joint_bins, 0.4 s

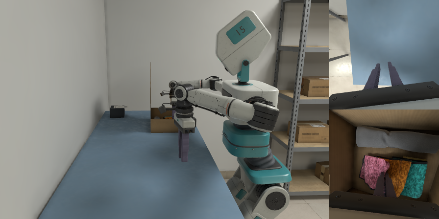R joints 107 86 -113 70 -74 89 -18, 371 -589 36, 0 24 -97, 2 -97 -24, 3. L joints 124 71 -109 113 -75 98 53, 387 345 158, 0 0 -100, 20 -98 0, 28. Torso joints 303. Base. Camera 487 1413 611, -2 -97 -24, -100 2 0

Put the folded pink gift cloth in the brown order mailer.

128 128 128 128 128 128 128 36 128 128 128 128 128 128 128 56 128 128 128 128
